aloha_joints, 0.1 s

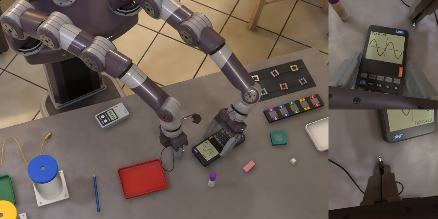R joints -31 73 6 40 -7 47 118, 606 108 15, 25 4 -97, 96 11 25, 6. L joints 19 83 -2 41 -137 -68 -123, 641 241 27, 18 -61 -77, -98 -15 -11, 79. Torso joints 675. Camera 1293 -354 1695, -44 26 -86, 47 88 2
[0.335, 1.443, -0.043, 0.708, -2.387, -1.193, -2.143, 0.84, -0.533, 1.281, 0.109, 0.702, -0.130, 0.816, 2.062, 0.06, 0.675]

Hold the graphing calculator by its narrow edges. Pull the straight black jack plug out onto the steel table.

[0.336, 1.440, -0.039, 0.711, -2.383, -1.187, -2.153, 1.00, -0.534, 1.290, 0.103, 0.693, -0.130, 0.824, 2.063, 0.18, 0.674]
